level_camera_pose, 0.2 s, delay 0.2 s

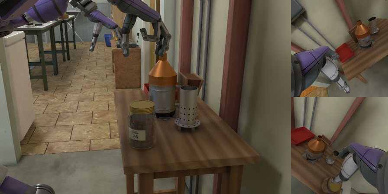R -5 115 714, 0 100 -1, 97 1 25, 71, tips 15 3 124, 24 87 126, 6 91 125, -10 40 66. L -140 159 1050, 0 100 0, -100 0 -8, 96, tips 15 12 123, 21 -106 124, 4 -106 125, -13 -107 122. Base. Camera 343, 0 32 95, 100 0 0
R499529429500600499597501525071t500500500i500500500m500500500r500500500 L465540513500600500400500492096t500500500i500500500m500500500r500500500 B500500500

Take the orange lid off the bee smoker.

R508528451500600500590500543042t500516500i500488500m500487500
